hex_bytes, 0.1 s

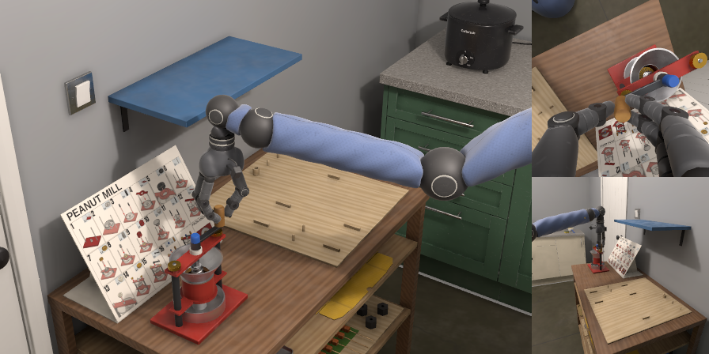R -122 1086 1685, -5 100 -5, -89 -7 -45, 15, tips 0 -20 176, 15 17 177, -15 19 179. Base. Camera 2129, -1 51 86, 100 1 0

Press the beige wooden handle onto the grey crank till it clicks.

8008027F9800800800D8F8007D08028008308018008347FB800800800
